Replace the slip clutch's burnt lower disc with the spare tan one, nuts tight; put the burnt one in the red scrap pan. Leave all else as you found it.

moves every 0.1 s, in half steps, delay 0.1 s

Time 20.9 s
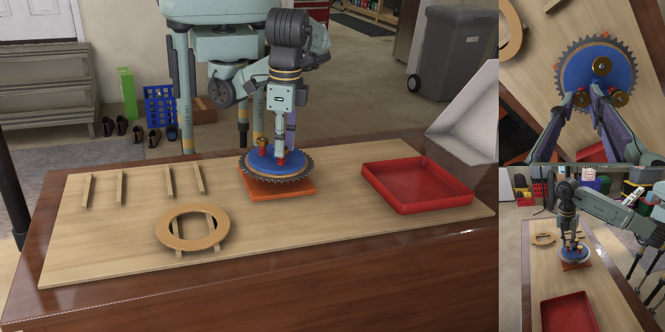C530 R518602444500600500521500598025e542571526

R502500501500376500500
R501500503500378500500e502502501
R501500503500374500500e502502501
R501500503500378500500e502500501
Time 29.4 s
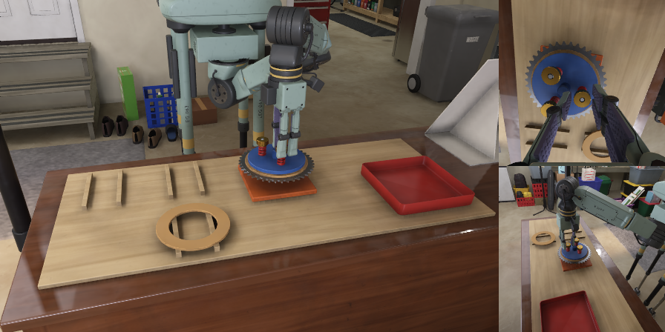C530 R518601444500600500526500404034e541571526

R500502500500622500500
R500500500500622500500
R500500500500622500500
R500500500500624500500
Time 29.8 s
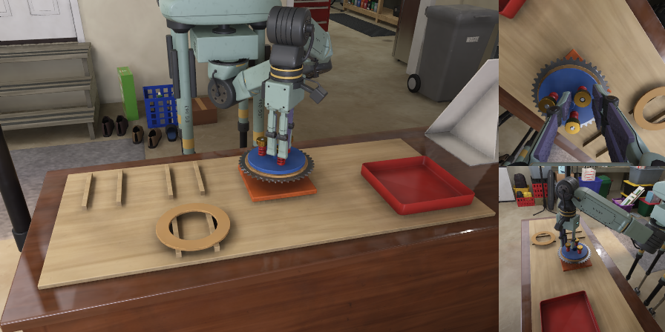C530 R518601444500600500441500419034e543575524

R500500500500622500500
R500500500500624500500
R500500500500622500500
R500500500498622499500
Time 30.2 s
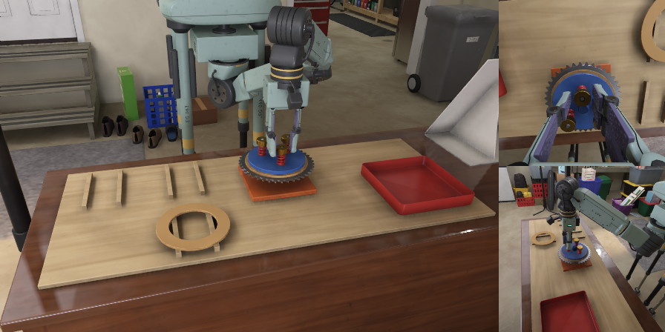C530 R518601445499600500400499495034e543579522

R500500500498626499500e503504499
R500500500500626500500
R500500500500624500500e499498497
R498502499500622500500e499496502
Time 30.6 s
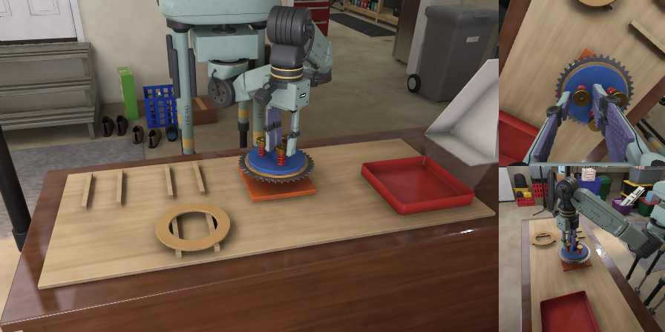C530 R518601445499600500434499575034e544581521

R500500500500624500500
R500500500500624500500e500500500
R500500500500626500500
R500500500498624499500e501498503
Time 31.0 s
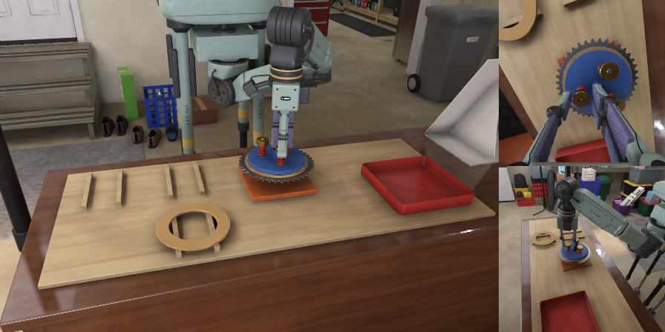C530 R518601444500600500519500598034e544581521

R500500500500622500500e497494501
R500500500500622500500
R500500500500622500500e500500500
R500500500500616500482
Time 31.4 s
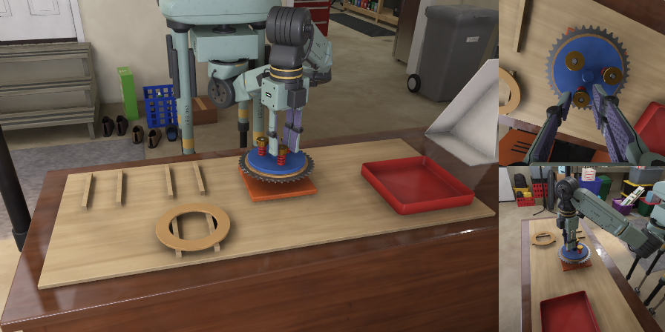C530 R518601445500600500589500546034e544580521

R500500500500572500500
R498500499500526500500
R500500500500504500500
hold
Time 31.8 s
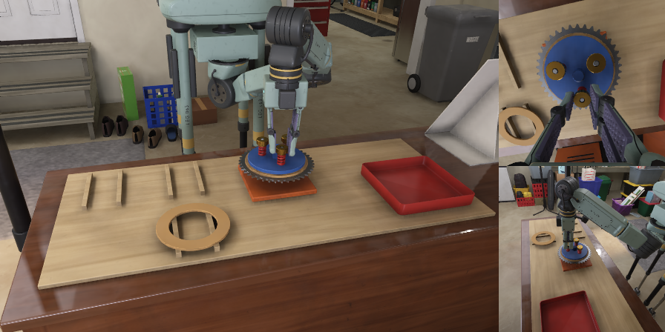C530 R518601444500600500600500505025e544581521

hold
hold
hold
hold
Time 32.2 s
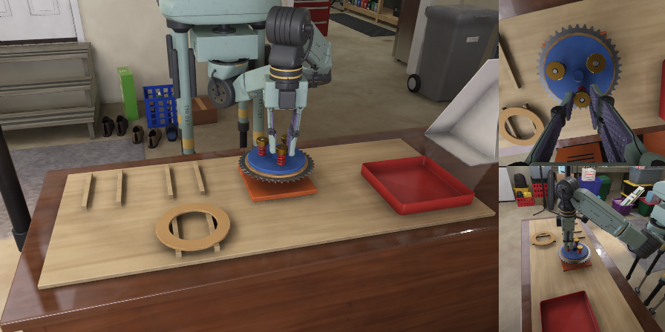C530 R518601445500600500600500505025e544581521

hold
R502500501500450500500
R502500501500400500500e499480510
R502500501500378500500
R502500501500378500500
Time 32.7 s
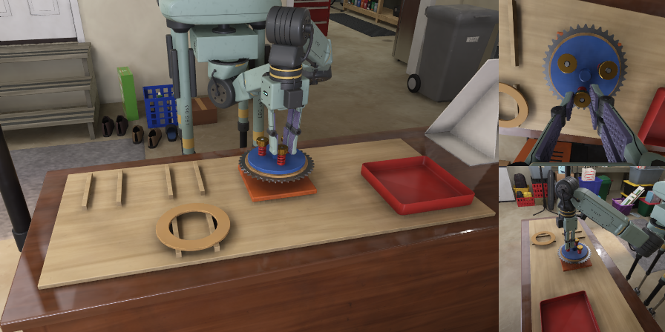C530 R518601444500600500588500548025e543579522

R502500501500374500500
R502500501500374500500
R502500501502374501500
R501500503502376501500
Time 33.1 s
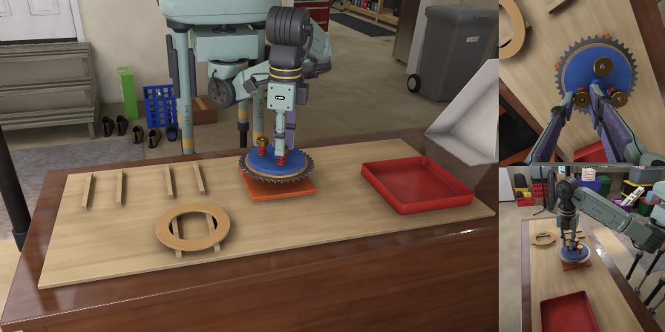C530 R518601444500600500517500599025e543575524

R501500503500376500500
R501500503503376499500
R501500503503378499500
R501500503502374501500e496490505
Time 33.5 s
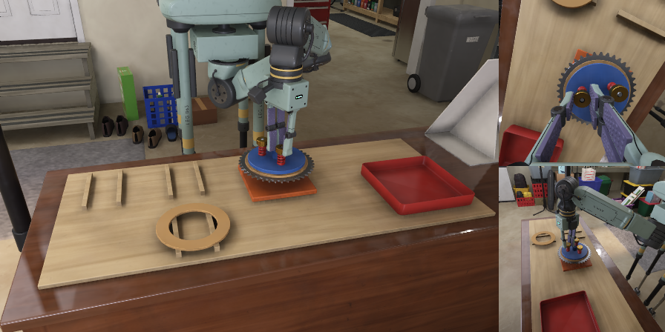C530 R518601444500600500433500574025e542571526

R501500503502376501500
R501500504502376501500e503504499
R499500504502376501500
R499500504502378501500e503506497
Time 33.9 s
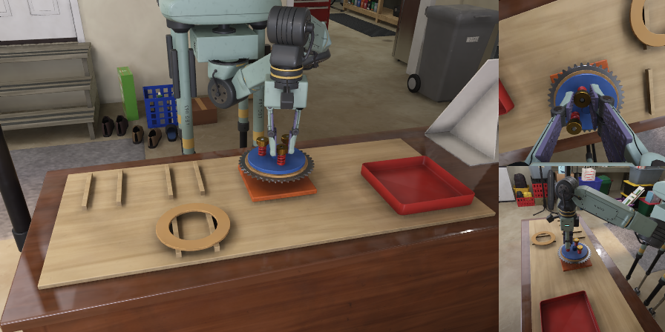C530 R518601444500600500400500495025e541570527

R499500502502374501500
R499500502502376501500e503506499
R499500502500376500500
R499500502500376500500e502502501
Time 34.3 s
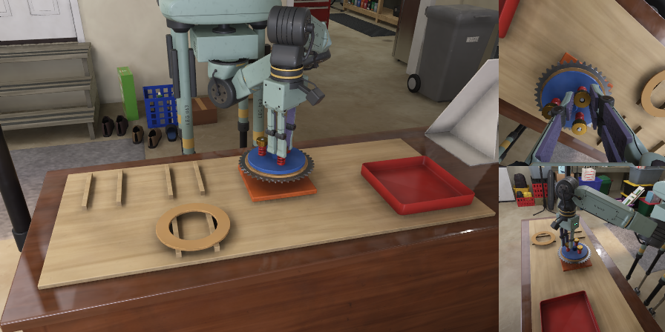C530 R518601444500600500443500418025e541570527

R499500502500378500500e501504498
R499500502502374501500e500500500
R499500502500374500500e501500498
R500500500500384500510
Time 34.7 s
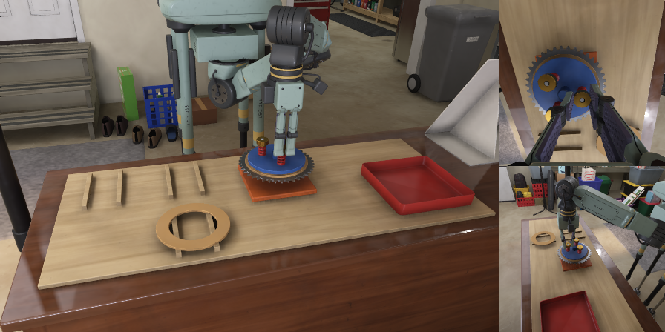C530 R518601444500600500528500404025e541570527

R500500500502426501509
R500500500500470500500
hold
R500500500500508500500
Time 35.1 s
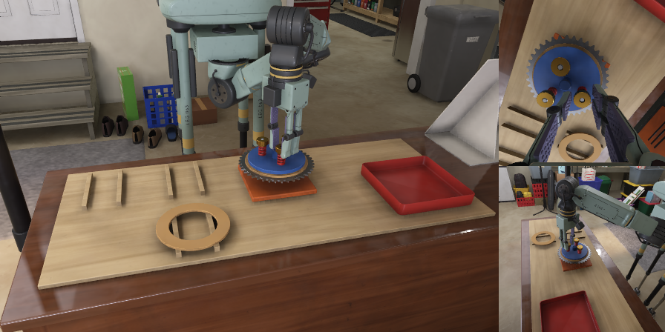C530 R518601445500600500567500425034e541569527

R500500500500550500500
R500500500500596500500
R500500500500620500500
R500500500500622500500
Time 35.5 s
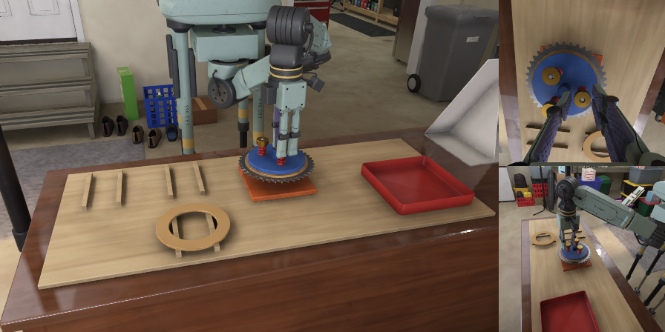C530 R518601445500600500526500403034e541570526

R498500499500622500500
R498500499500624500500
R500500500500624500500
R502500501500622500500
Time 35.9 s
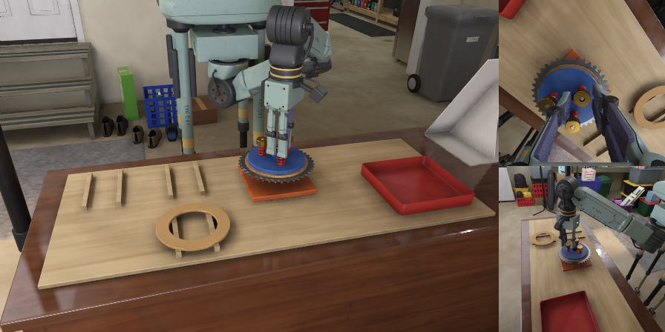C530 R518601444500600500441500419034e543575524

R500500500500624500500
R500502500500622500500
R500500500500622500500
R500500500498624499500
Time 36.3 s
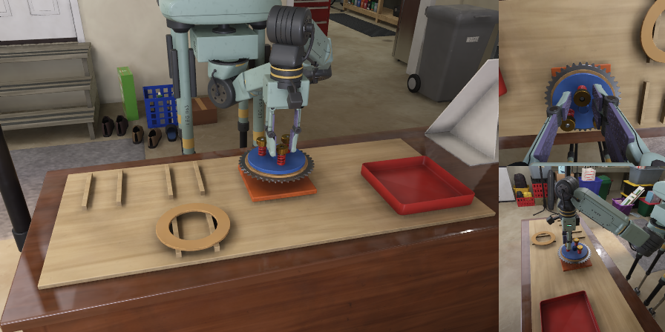C530 R518601445500600500400500496034e543579522

R500500500498622499500e501504498
R500500500500624500500
R500500500500624500500e498498499
R498500499500622500500e499496502
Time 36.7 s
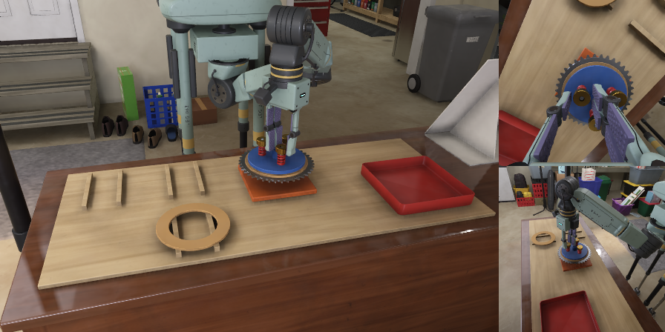C530 R518601445500600500434499575034e543581521

R500500500500624500500
R500500500500622500500e500498500
R500502500500626500500
R500500500500624500500e499496502
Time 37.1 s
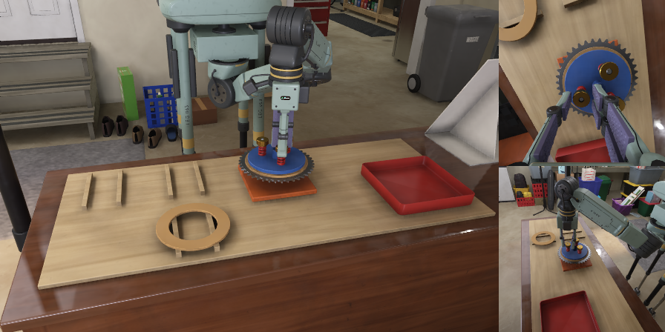C530 R518601444500600500517500598034e543580521

R500500500500626500500
R500500500500622500500e499498502
R500500500500624500500
R500498500500614500482e499498502
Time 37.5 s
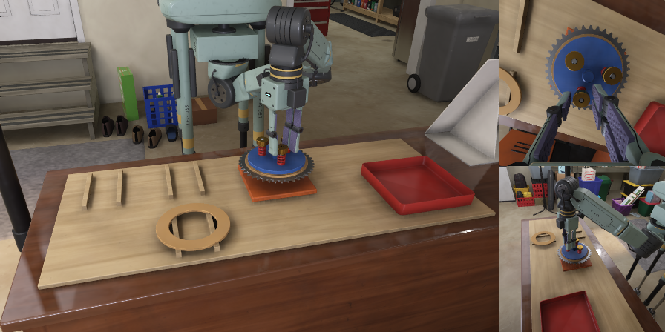C530 R518601445500600500589500547034e543580521

R500500500500572500500
R500500500500530500500
hold
hold
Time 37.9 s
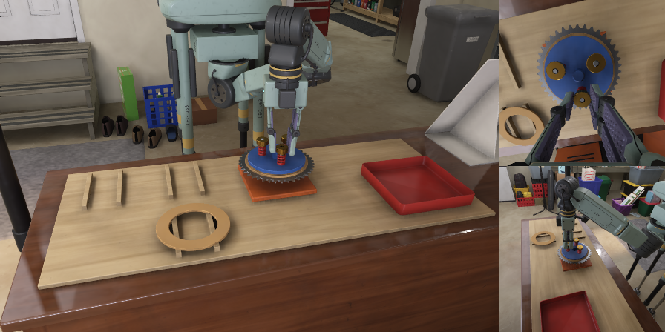C530 R518601444500600500600500505025e543580521

hold
hold
hold
hold
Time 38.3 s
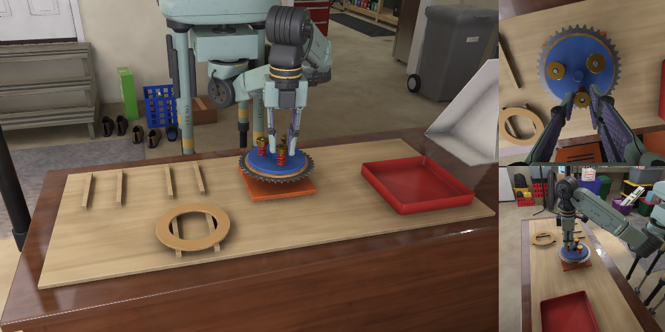C530 R518601444500600500600500505025e543580521

hold
R502500501500450500500
R502500501500400500500
R502500501500378500500
R502500501500376500500
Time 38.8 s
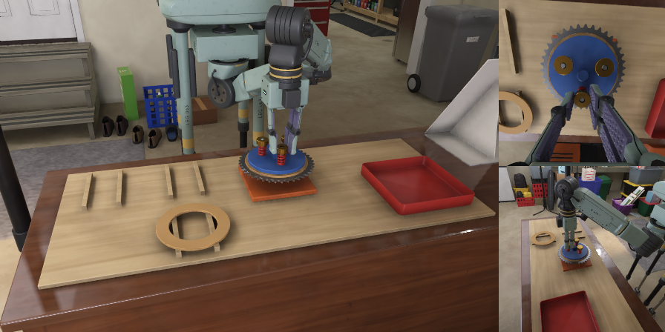C530 R518601444500600500592500538025e543579522

R502500501500374500500
R502500501500376500500
R502500501500376500500
R501500503500374500500
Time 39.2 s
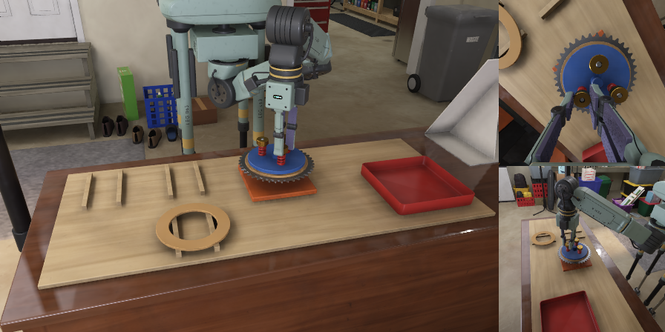C530 R518601444500600500518500598025e542574524

R501500503500374500500e493472515
R501500503502376501500
R501500503502376501500e496488507
R501500503503376499500e499498504
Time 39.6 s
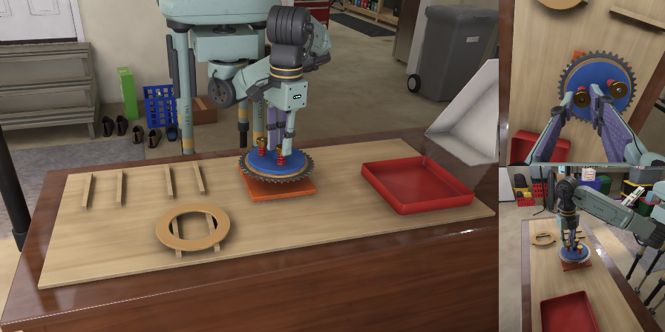C530 R518601444499600500442500581025e541570526

R501500504503378499500e498498499
R501500504502376501500e500500500
R499500504502374501500
R499500504502376501500e501502498
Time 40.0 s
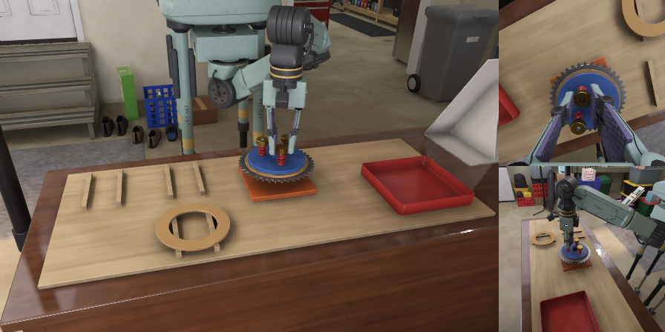C530 R518601444500600500400500506025e541570526

R499500504502376501500
R499500502502378501500e503504499
R499500502500376500500
R499500502500374500500e501502498
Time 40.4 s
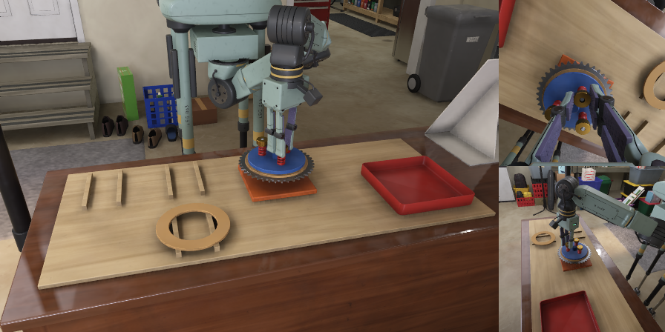C530 R518601444500600500442500418025e541569527

R499500502502378501500e501504498
R499500502502378501500e501506496
R497500501500378500500e501502498
R500500500500384500510
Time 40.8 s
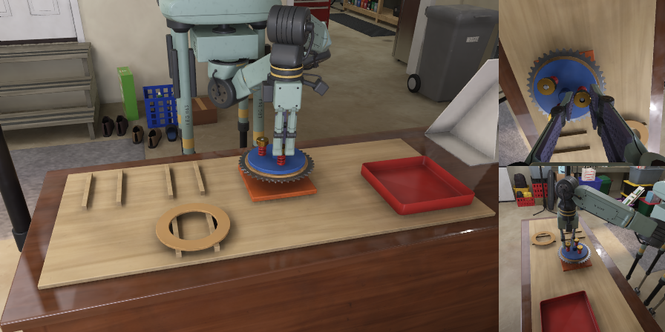C530 R518601444500600500517500401025e541570527

R500500500500426500509
hold
hold
R500500500500508500500
